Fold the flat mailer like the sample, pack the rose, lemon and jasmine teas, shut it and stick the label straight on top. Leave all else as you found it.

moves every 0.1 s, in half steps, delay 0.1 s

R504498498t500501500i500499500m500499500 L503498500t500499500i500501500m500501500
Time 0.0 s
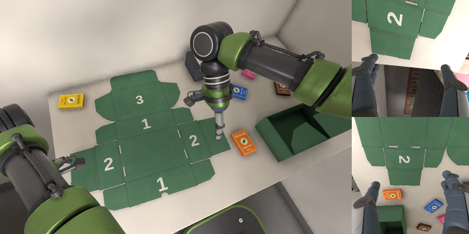C561 R534627321500600500459500591126t500425646i512574647m488574647e590546283 L441636269500600500541500409126t500575645i512426647m488426647e497554231

R505500511500496507500t500509500i500491500m500491500 L515500518503508502500t500495500i500505500m500505500
R508502530502492518500t500512500i500488500m500488500 L532506545507522507500t500495500i500505500m500505500
R513504548502488528500t500511499i500489499m500489499 L552510569511534512500t500495500i500505500m500505500
R517504556501486533500t500510499i500490499m500490499 L563510581512540514500t500495500i500504500m500504500
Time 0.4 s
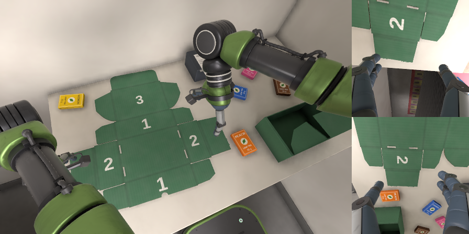C561 R535628325492600500456496590108t500437646i512562647m488562647e592547284 L445637275497600503531504405121t500570646i512432647m488432647e501556232

R520502558503486534500t500511500i500489500m500489500 L569508583514540512500t500495500i500504500m500504500
R521502557506484533500t500512500i500488500m500488500 L570508581514540512500t500496500i500504500m500504500
R522500555507484532500t500512500i500488500m500488500 L572508578515542510500t500496500i500504500m500504500
R524496553508482530500t500512500i500488500m500488500 L576506573515542510500t500496500i500504500m500504500
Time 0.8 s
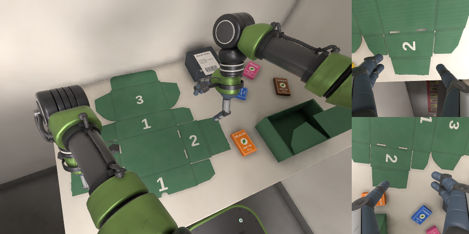C561 R537629335473596501450485585080t500451645i512548647m488548647e599549286 L456639290492599512507513401110t500564646i512437647m488437647e510559233

R526494553509482529500t500512500i500488500m500488500 L580504571515542510500t500496500i500504500m500504500
R530494551511482530500t500512500i500488500m500488500 L584502569515542510500t500496500i500504500m500504500
R533494550512482528500t500512500i500488500m500488500 L588500567515542510500t500496500i500504500m500504500
R536492550512482528500t500512500i500488500m500488500 L590498563515544510500t500496500i500504500m500504500
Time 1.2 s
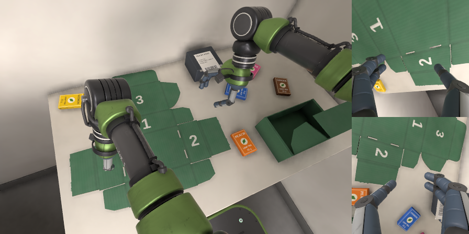C561 R541628344456590502445471578052t500465646i512534647m488534647e605551288 L470639302490597523481521404100t500559646i512442647m488442647e518562232

R540490548513482526500t500512500i500488500m500488500 L593496559515544510500t500496500i500504500m500504500
R541490546516482526500t500512500i500488500m500488500 L596494555515544510500t500496500i500504500m500504500
R543488543517480524500t500503500i500499500m500499500 L599494550516542509500t500496500i500504500m500504500
R544488541518480523500t500510497i500492498m500492498 L601492547516542509500t500496500i500504500m500504500
